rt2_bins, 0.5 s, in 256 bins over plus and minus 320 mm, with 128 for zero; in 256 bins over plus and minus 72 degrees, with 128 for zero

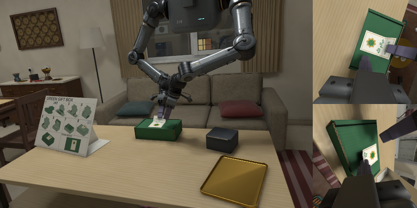R 325 -126 97, 70 12 -71, 70 13 71, 0. L 388 -50 123, 11 -36 -93, -94 -33 1, 0. Base. Camera 1385 517 545, -81 -51 -29, -50 86 -10

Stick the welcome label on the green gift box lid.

0 128 128 127 128 128 128 255 136 103 115 129 127 113 255 128 128 128
